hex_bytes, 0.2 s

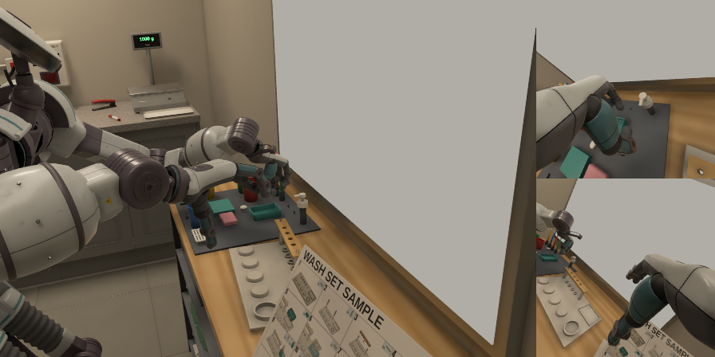R -88 413 887, 34 88 32, 65 -47 60, 119, tips 21 -14 152, 30 130 154, 6 130 155. L -2 632 1505, 5 100 -4, -55 0 -83, 24, tips 24 -27 134, 25 -89 135, 9 -54 93. Base. Camera 762, -2 36 93, 100 5 0

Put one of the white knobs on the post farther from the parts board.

8008008008008008000008008008008008008008008008006EE6AA7F6827811695CB7800800800800800800800800800800800800
